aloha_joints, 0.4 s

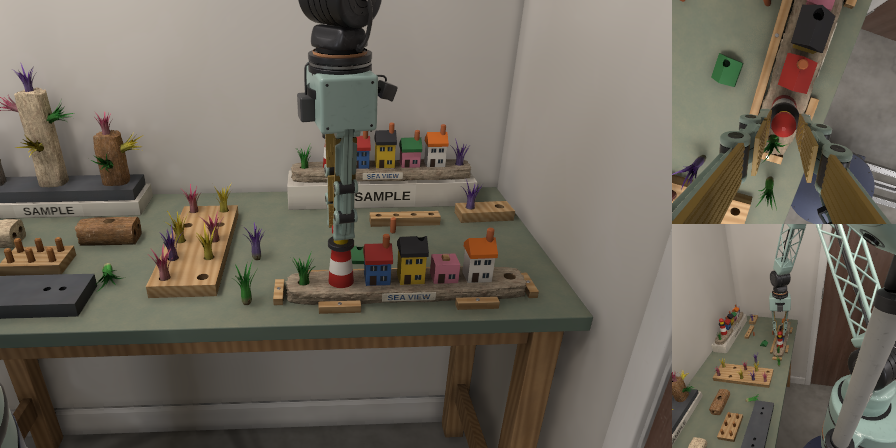R joints 6 33 124 0 24 31, 648 -60 146, 1 0 -100, -60 -80 -1, 34. Torso joints 144. Base. Camera 55 -567 544, 67 58 -46, 66 -76 -1
[0.098, 0.567, 2.157, 0.008, 0.412, 0.535, 0.19, 0.144, 0.000, 0.000, 0.000]

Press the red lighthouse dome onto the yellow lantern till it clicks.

[0.098, 0.568, 2.157, 0.008, 0.412, 0.535, 0.00, 0.144, 0.000, 0.000, 0.000]
